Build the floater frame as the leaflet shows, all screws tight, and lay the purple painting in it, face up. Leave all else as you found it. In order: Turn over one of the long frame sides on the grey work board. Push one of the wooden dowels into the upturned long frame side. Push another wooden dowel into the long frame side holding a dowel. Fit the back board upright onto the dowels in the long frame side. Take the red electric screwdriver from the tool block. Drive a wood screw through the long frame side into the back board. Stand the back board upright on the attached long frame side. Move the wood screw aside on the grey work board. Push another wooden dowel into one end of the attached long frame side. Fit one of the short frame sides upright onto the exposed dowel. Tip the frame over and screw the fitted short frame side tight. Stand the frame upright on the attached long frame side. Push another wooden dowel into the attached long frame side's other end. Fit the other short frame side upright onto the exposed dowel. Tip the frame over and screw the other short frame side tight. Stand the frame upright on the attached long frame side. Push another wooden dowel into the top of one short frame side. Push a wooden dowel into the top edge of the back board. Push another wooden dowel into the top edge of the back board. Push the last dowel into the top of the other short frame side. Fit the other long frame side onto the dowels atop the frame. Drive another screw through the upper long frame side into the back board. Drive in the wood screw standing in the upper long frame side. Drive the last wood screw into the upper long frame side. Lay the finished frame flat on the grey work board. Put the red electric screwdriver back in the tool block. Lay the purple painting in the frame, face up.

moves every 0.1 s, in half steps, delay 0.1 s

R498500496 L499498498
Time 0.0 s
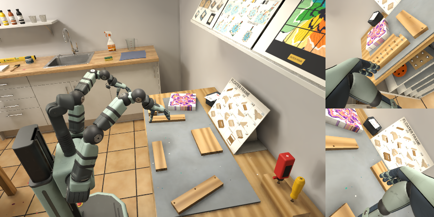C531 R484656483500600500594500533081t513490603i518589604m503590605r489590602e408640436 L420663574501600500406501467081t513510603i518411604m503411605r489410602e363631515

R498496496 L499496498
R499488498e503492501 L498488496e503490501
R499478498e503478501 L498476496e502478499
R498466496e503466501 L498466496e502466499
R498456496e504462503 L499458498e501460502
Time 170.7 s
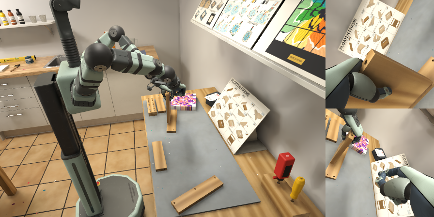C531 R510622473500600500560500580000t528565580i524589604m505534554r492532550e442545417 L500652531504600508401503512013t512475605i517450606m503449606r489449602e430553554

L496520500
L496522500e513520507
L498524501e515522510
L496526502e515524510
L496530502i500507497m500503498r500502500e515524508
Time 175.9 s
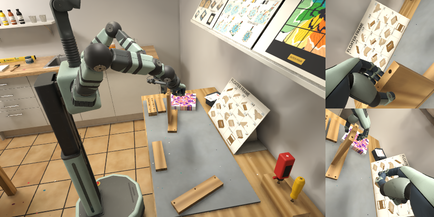C531 R510622473500600500560500580000t528565580i524589604m505534554r492532550e441545416 L501639531505600507401504511036t513485605i518437605m503437605r489436602e426548558

L498484501
L498494501
hold
hold
Lt502499500i500498500
Lt520490499i500487500m500492502r500497500
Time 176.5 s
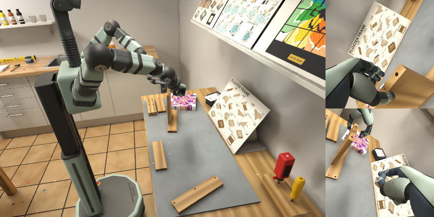C531 R510622473500600500560500580000t528565580i524589604m505534554r492532550e441545416 L501636531504600507401503511035t513485605i518437605m503437605r489436602e424546558

Lt539472490i502467494m500475502r500487501
Lt542455476i504451481m500449491r498462495
Lt524445464i504456476m501447482r496450484
Lt498449464i502477484m501461480r497459480
Lt487467476i501491492
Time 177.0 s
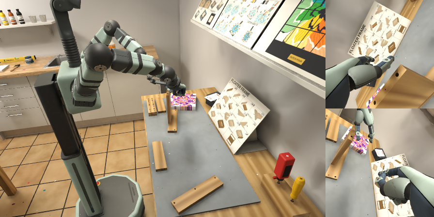C531 R510622473500600500560500580000t528565580i524589604m505534554r492532550e441545416 L501636531504600507401504511039t561436578i522385587m503383596r486393595e424546558

Lt491487490i501497496m500493493r499491491
Lt493496500
Lt496499501i500499498
L497480504499502498500i500499499
L500452504497506495500
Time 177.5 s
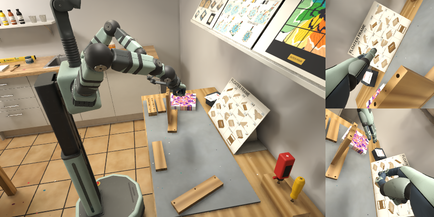C531 R510622473500600500560500580000t528565580i524589604m505534554r492532550e441545416 L501636531504600507401503511025t547413563i523380581m504371586r485379582e424546558

L499432512494512485500
L496428518490514478500
L491454530488512473500
L490494537487508468500
L494538544489504467500
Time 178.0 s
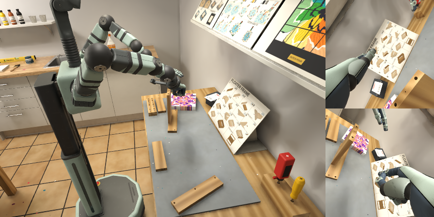C531 R510622473500600500560500580000t528565580i524589604m505534554r492532550e441545416 L501622535522598499404522520025t546413563i523380581m504371586r485379582e416540567

L504574546491498471500
L516594542494494476500
L526602531497492481500
L528590523498492488500
L522572515498494492500
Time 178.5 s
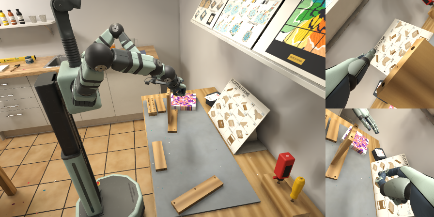C531 R510622473500600500560500580000t528565580i524589604m505534554r492532550e441545416 L506643545543590495411543515025t546413563i523380581m504371586r485379582e425553579

L512542509499498494500
L503516505
hold
L496500502
hold
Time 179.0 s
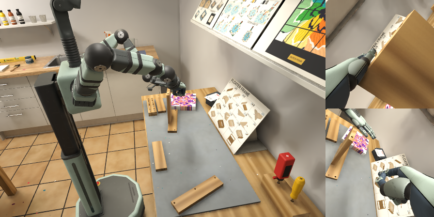C531 R510622473500600500560500580000t528565580i524589604m505534554r492532550e441545416 L509650547546589495412546513025t546413563i523380581m504371586r485379582e431563580

Lt501500499
L498502501
L498512501
L498522501
L496532500t500500501
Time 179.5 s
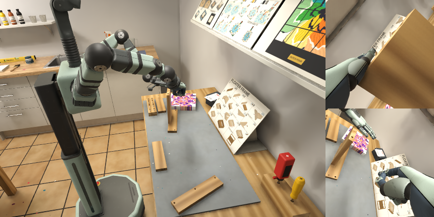C531 R510622473500600500560500580000t528565580i524589604m505534554r492532550e441545416 L509650547546588494412547512024t546412562i523380581m504371586r485379582e431563580

L496542500
L496552500t501501501e519540501
L496562500
L493564499
L490570499t504502501
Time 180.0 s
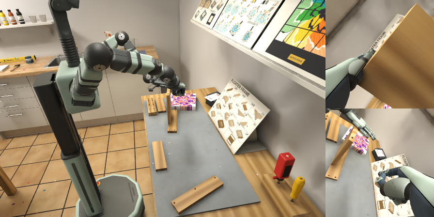C531 R509622473500600500560500580000t528565580i524589604m505534554r492532550e442545417 L510652547546588492412547511023t544411562i523380581m504371586r485378582e432566581

Lt505502501
R505502502 L505502502500500500500
Lt505502501
hold
Lt503502501
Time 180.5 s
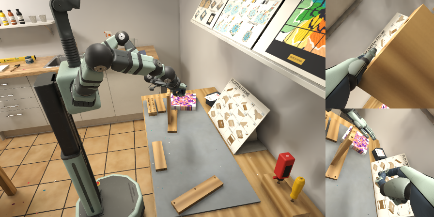C531 R510622473500600500560500580000t528565580i524589604m505534554r492532550e442545417 L512652547544589490411545510026t549414563i523380581m504371586r485378582e432566581

hold
Lt500500501
L497506499t498499500
L497504499
L496502502t500499499
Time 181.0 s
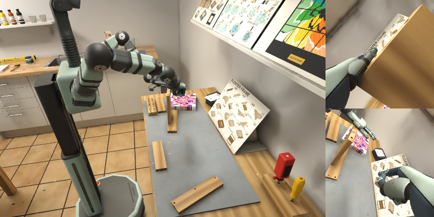C531 R510622473500600500560500580000t528565580i524589604m505534554r492532550e442545416 L511652547546589491412546510026t549414563i523380581m504371586r485378582e432566581

L496500502t500500499
hold
L496494500
L496480500t498499500
L496466502t497498500
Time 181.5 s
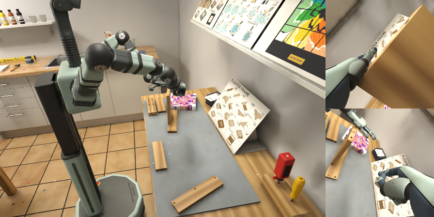C531 R510622473500600500560500580000t528565580i524589604m505534554r492532550e441545416 L511651547546589492412546511026t549414562i523380581m504371586r485378582e431565581

L496460502
L496468502t499500500
Lt501500500
L498494501t500500501
hold
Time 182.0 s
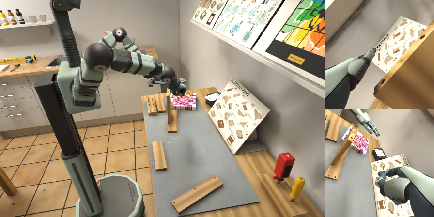C531 R510622473500600500560500580000t528565580i524589604m505534554r492532550e441545416 L511644547546588492412547511025t547413562i523380581m504371586r485378582e428560581

Lt499500500
hold
L495500496
L491508462
L488518423502500499500
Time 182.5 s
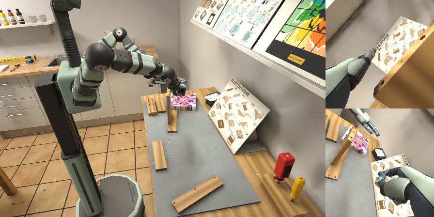C531 R510622473500600500560500580000t528565580i524589604m505534554r492532550e441545416 L511644546546588492412547511025t546413562i523380581m504371586r485378582e428560581

L486522398504500500500
L488522397
L489524429502500499500
L492526468
L494526494
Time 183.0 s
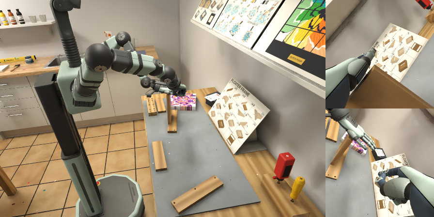C531 R510622472500600500560500580000t528565580i524589604m505534554r492532550e441545416 L508651524546588494412547512025t547413562i523380581m504371586r485378582e435564567

L496524502t501500500
L496526502
L496524502
Lt499500501
hold
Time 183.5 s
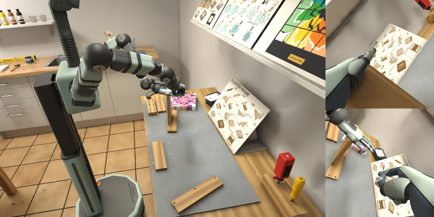C531 R509622473500600500560500580000t528565580i524589604m505534554r492532550e442545417 L508652523546588492412547511025t547413562i523380581m504371586r485378582e437566566

hold
Lt500500501
hold
L499512514
L499490532e493490520
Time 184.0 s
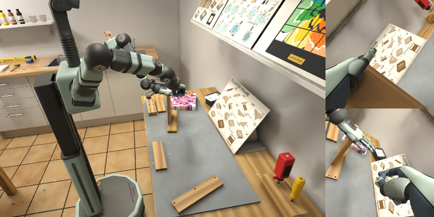C531 R510622473500600500560500580000t528565580i524589604m505534554r492532550e442545417 L508652523546588492412547511025t548413563i523380581m504371586r485378582e437566566

L502482558t499500500e483482536
L504484584t498499500e479484550
L500494593t499500500
L500502584
L499512557
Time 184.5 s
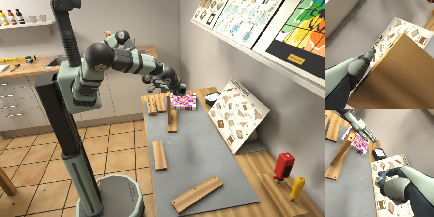C531 R510622473500600500560500580000t528565580i524589604m505534554r492532550e442544416 L509650541546588494412547511025t546413563i523380581m504371586r485378582e433563575

L501520527
L499526507
L496530500t500499500
L496534500
L495534498
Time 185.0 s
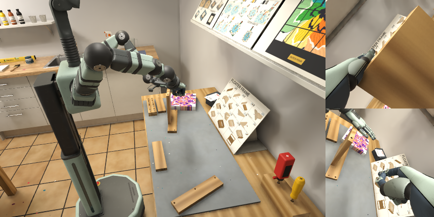C531 R509622473500600500560500580000t528565580i524589604m505534554r492532550e442544416 L510652547547588492413548511024t544412562i523380581m504371586r485378582e432565579

Lt503501500
hold
Lt504502500
Lt503502501
R501500502
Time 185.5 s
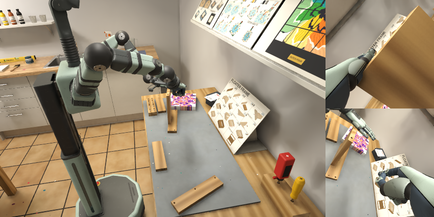C531 R510622473500600500560500580000t528565580i524589604m505534554r492532550e442545417 L510652546546588492412547510024t546412562i523380581m504371586r485378582e432565579

L494524497
L494500489
L493482474
L494482438
L489488413
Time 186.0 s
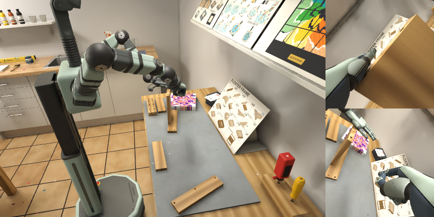C531 R511622473500600500560500580000t528565580i524589604m505534554r492532550e442545416 L510650543545589493412546511026t548414563i523380581m504371586r485378582e432563578

L485496401t499499500
L490502414
L494514451
L497522486
L498522501
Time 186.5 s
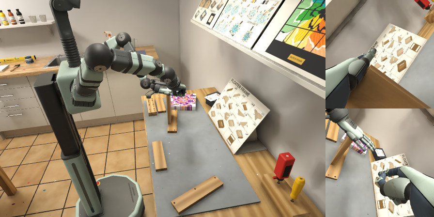C531 R510622472500600500560500580000t528565580i524589604m505534554r492532550e441544416 L508652523546588493412547512025t547413563i523380581m504371586r485378582e436565566

L496528505
L496536505
L497542504
L497542504
hold
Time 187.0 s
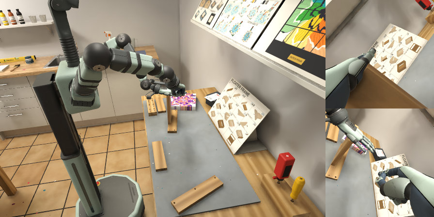C531 R509622472500600500560499580000t528565580i524589604m505534554r492532550e442544417 L508652523547588492413548510024t546412562i523380581m504371586r485378582e437567566

hold
Lt501501500
hold
L497540506
Lt501501500
